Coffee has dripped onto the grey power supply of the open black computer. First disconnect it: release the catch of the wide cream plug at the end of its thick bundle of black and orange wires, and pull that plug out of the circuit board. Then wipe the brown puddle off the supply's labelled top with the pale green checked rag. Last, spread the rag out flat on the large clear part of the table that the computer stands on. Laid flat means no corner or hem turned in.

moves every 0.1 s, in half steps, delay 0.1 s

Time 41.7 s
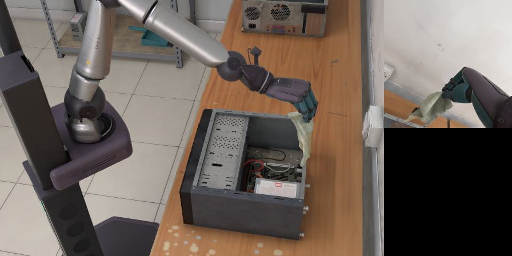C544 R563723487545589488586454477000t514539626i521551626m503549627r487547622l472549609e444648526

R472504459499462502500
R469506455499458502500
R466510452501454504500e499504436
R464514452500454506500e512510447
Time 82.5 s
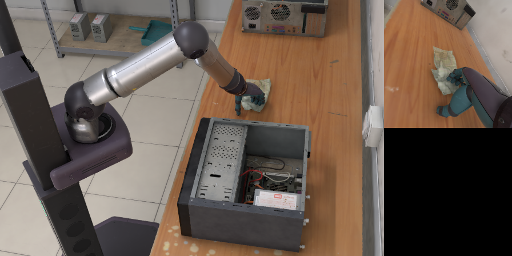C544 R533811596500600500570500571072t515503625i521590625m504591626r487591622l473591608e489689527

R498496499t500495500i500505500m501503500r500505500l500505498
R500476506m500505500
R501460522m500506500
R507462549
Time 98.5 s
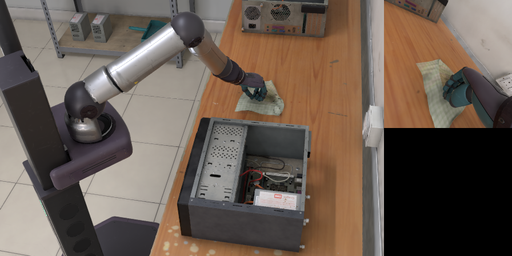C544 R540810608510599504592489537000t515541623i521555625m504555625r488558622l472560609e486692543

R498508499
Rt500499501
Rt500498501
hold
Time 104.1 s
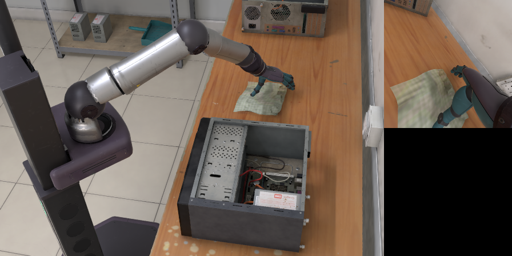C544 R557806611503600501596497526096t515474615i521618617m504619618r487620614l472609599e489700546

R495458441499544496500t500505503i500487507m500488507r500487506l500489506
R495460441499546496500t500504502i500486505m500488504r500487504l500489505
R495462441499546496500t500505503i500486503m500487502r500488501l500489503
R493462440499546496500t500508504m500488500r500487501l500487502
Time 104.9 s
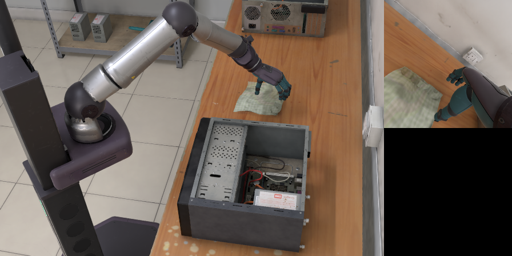C544 R556793592508600498596491474081t515492624i521587625m504589625r487588621l472579609e482685546

Rt500512500i500489500m500488500r500488500l500488500
Rt500511500i500488500m500488500r500488500l500488500
R498500499500500500500t500511500i500488500m500488500r500488500l500495500
Rt500511500i500487500m500488500r500488500l500495500
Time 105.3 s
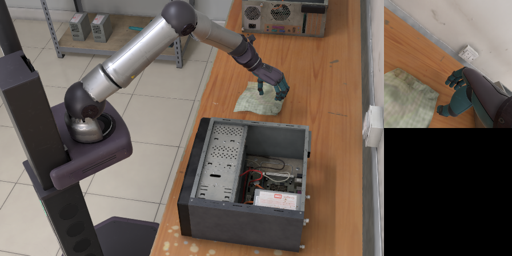C544 R556792590508600497595491470052t515506625i521573626m504574625r487573622l472565609e481684546

Rt500511500i500487500m500488500r500488500l500497500
R499498497t500512500i500494500m500493500r500495500
Rt500513500i500495500m500495500r500495500
Rt500513500m500497500
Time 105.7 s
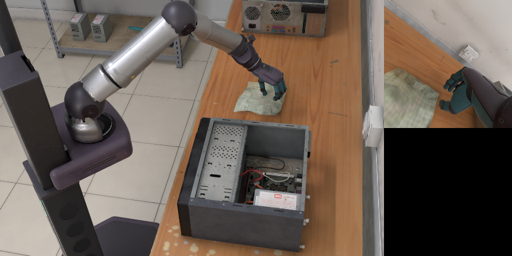C544 R556792590508600497595491470026t515520625i521561626m504561625r487561622l472561609e481684546

Rt500513500m500497500
Rt501510498i500494498m500496499
R498500499t500503500i500499500m500499500
R489522509500508500500t500502500
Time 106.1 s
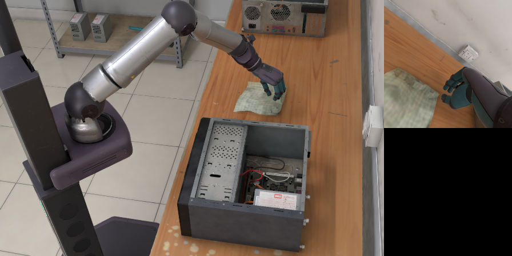C544 R556792590508600497595491470009t515533625i521558625m504558625r487559622l472561609e481684546

R476552521500520500500
R467578529500528500500i500501500
R467586529500528500500
R475578519500520500500
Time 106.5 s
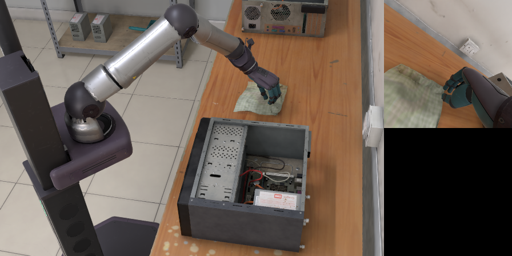C544 R552801594508600496591491460008t516535625i521558626m504558625r487559622l472561609e482690551

R486566510
R493544502
R498522499
hold
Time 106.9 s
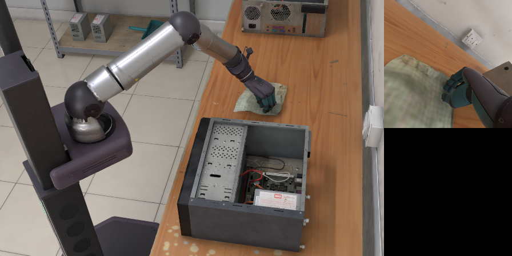C544 R550811596508600496588491454007t515536624i521558626m504558625r487559622l472561609e483699557

R499506497
hold
Rt500497500i500502500m500503500r500502500l500502500
R501506496t500495500i500503500m500504500r500503500l500503500
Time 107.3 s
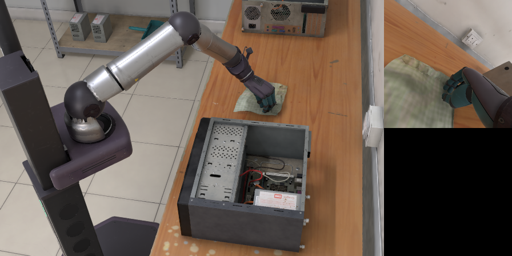C544 R550811596508600496588491454007t515536624i521558626m504558625r487559622l472561609e483700557

R504504495i500502500m500502500r500502500l500502500
R506504494t500490501i500505500m500505500r500505500l500505500
R507504492501500503500t501492501i500503500m500502500r500503500l500503500
R508504490t501487501i500508500m500507500r500507500l500507500
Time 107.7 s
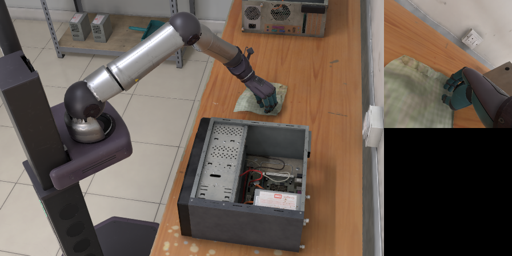C544 R551811596507600496588492454016t514532624i521562625m504563625r487563622l472565609e484700557

R507504492503500503500t501490501i500503500m500503500r500503500l500502500
R507504492501500503500t501485500i500508500m500508500r500508500l500508500
R506504494501500503500t500489500i500502500m500503500r500503500l500503500
R506504494501500503500t501483500i500508500m500508500r500508500l500508500
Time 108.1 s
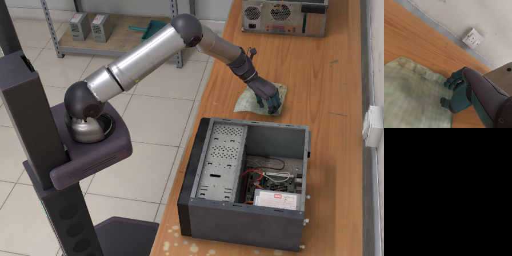C544 R553811594506600497588494454032t515522624i521569626m504569625r487570622l472572609e485700555

R506502494501500503500t500488500i500503500m500503500r500503500l500503500
R506502494501500503500t501484500i500509500m500509500r500508500l500508500
R508502494501500503500t500490500i500504500m500504500r500504500l501504500
R508502494t500487499i500509500m500509500r500509500l501507500
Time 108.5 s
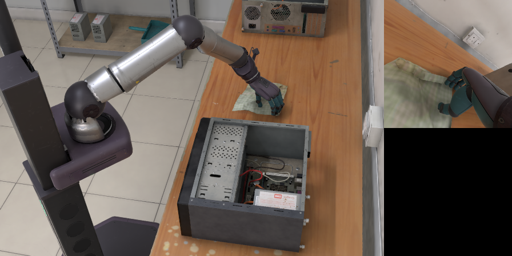C544 R554811594504600498588495454048t515511624i521574626m504574625r487575622l472577610e486701554

R508502494t500492499l500506500
R506502494501500503500t500491499i500508500m500508500r500508500l500508500
R506502494t500493500i500507500m500507500r500506500l500507499
R509502492t500493500i500507500m500507500r500507500l500505499
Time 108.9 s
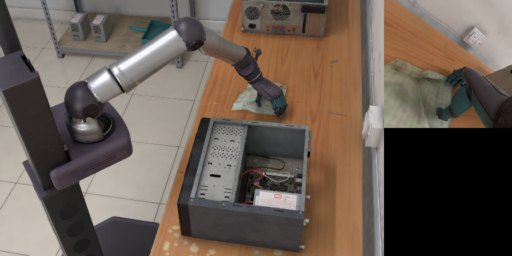C544 R556811593503600498588497453071t515499623i521584626m504585625r487585622l472588609e486702553

R509500492i500506500m500506500r500506500l500504498
R509500492t500495500i500507500m500508500r500506500l500506498
R509500492t500497500i500507500m500509500r500505500
R509500492t500496500i500507500m500511500r500506500l499507497
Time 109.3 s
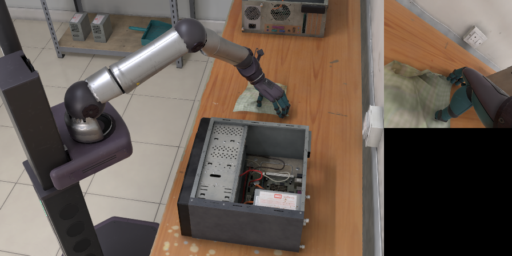C544 R557812592502600499588497453084t515493623i521593626m504592625r487593622l473592608e487702552

R508500494501498503500m500510500
R508500494t500495500i500504500m500512499r500506500l500506497
R509500492i500503500m500510499l500506497
R509502492t500498500i500505499m500510498r500507499l500507497
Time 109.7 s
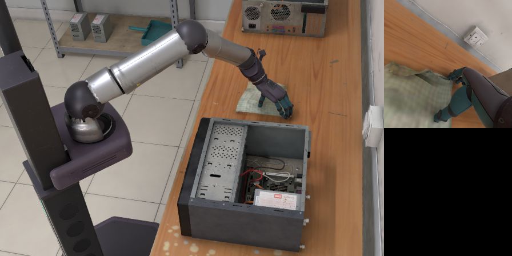C544 R559812591501600499589498454096t515488623i521600626m504604625r487600622l473596606e488703551

R509502492t500501501l499506497
Rt500501500i500503499m500506499
Rt500511503i500493502m500496501r501495500l500498501
Rt500522505i499487503m500490502
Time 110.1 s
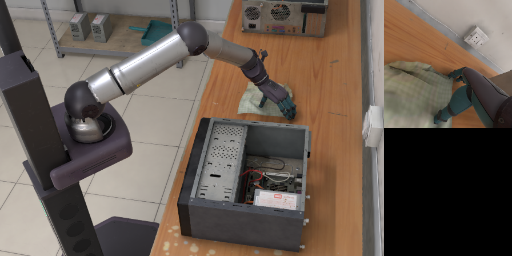C544 R560812591501600499589499454096t515486622i521604625m504613623r487605621l472603603e488704550

Rt500528505i499482502m500486502r500492500l500494503
Rt500516503i500490501m500492501
R499506496t501504501i500498499r500496500
Rt501498500r500497500l500497501
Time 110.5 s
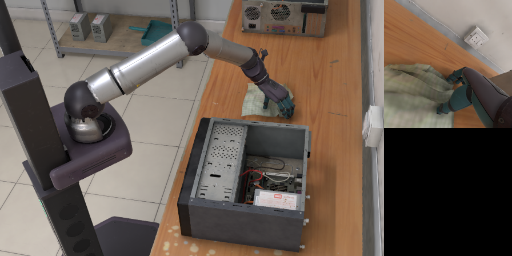C544 R560811591501600500589499454075t514503627i521588627m504600626r487596621l472597606e488703550

Rt501498499i500503499
Rt500497499i500503499m500501500
Rt500497499
Rm500500499r500498500l500499501
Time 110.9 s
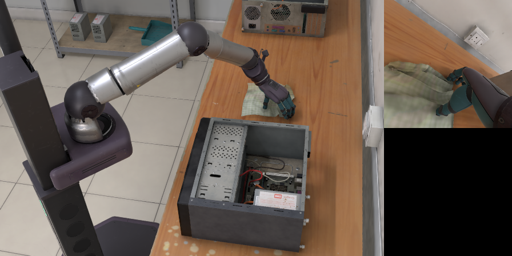C544 R561811590501600500589499454081t515500626i521592626m504600626r487594621l472594607e489704549

Rt500497499m500499500
R496498499
R496480499r500499500
R496460499499498497500t500507501i500495500m500497500r500499500l500499500
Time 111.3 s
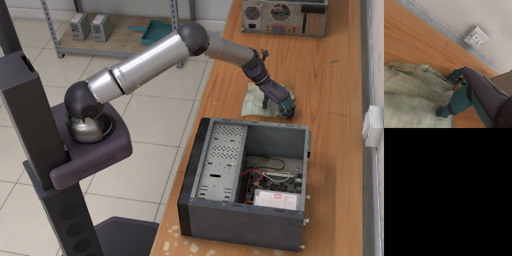C544 R561811590500600500589499454083t515498625i521593626m504600625r487592621l472594608e489704549

R499442497499492496500t501524501i500487500m500493500e485454495
R499436496498482495500t502541497i500479499m500488500r500499500l500499500
R499434496498474493500t500494498i500499500m500497500r500496500l500496501
R500434494496468492500t500492498i500494500m500489500r500487500l500483501
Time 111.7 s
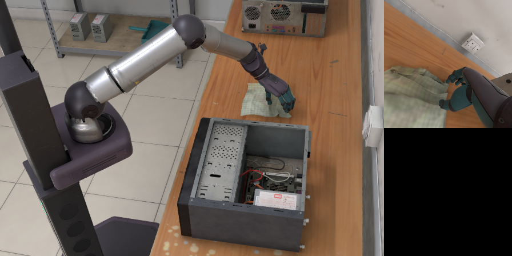C544 R560804590502600499591497458052t515519626i521580626m504593625r488592621l472592608e487697548

R500434494497466490500t499497499i500488500m500488500r500487500
R498444493498468493500t500506499i500488500r500488500l500487500
R498464495499480496500t500510500i500486500m500488500r500488500l500488500
Rt500510500i500494500m500488500r500488500l500487500
